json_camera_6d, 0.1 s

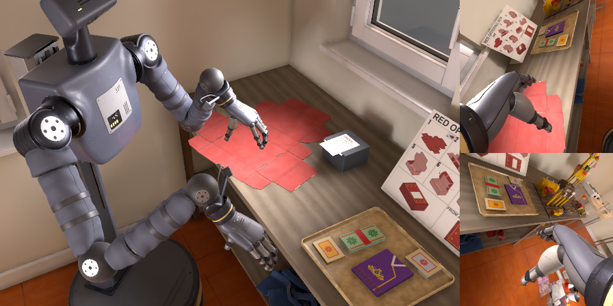R 50 245 1109, 4 78 63, 93 20 -31, 96, tips 15 -12 123, 21 106 124, 4 106 125, -13 107 122, -28 104 102. L 46 -37 1418, 4 78 63, -93 -19 31, 96, tips 15 12 123, 21 -106 124, 4 -106 125, -13 -107 122, -28 -104 102. Base. Camera 1808, -5 -78 -63
{"right": {"position": [0.050, 0.245, 1.109], "rotation": [0.360, -0.600, 0.715, 0.932, 0.195, -0.305], "gripper": 0.096, "thumb": [0.015, -0.012, 0.123], "index": [0.021, 0.106, 0.124], "middle": [0.004, 0.106, 0.125], "ring": [-0.013, 0.107, 0.122], "little": [-0.028, 0.104, 0.102]}, "left": {"position": [0.046, -0.037, 1.418], "rotation": [-0.360, 0.600, -0.714, -0.932, -0.195, 0.305], "gripper": 0.096, "thumb": [0.015, 0.012, 0.123], "index": [0.021, -0.106, 0.124], "middle": [0.004, -0.106, 0.125], "ring": [-0.013, -0.107, 0.122], "little": [-0.028, -0.104, 0.102]}, "base": [0.000, 0.000, 0.000]}

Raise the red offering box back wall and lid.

{"right": {"position": [0.048, 0.243, 1.109], "rotation": [0.359, -0.600, 0.715, 0.932, 0.193, -0.306], "gripper": 0.096, "thumb": [0.015, -0.012, 0.123], "index": [0.021, 0.106, 0.124], "middle": [0.004, 0.106, 0.125], "ring": [-0.013, 0.107, 0.122], "little": [-0.028, 0.104, 0.102]}, "left": {"position": [0.044, -0.038, 1.418], "rotation": [-0.360, 0.600, -0.714, -0.932, -0.193, 0.307], "gripper": 0.096, "thumb": [0.015, 0.012, 0.123], "index": [0.021, -0.106, 0.124], "middle": [0.004, -0.106, 0.125], "ring": [-0.013, -0.107, 0.122], "little": [-0.028, -0.104, 0.102]}, "base": [0.025, 0.000, 0.000]}
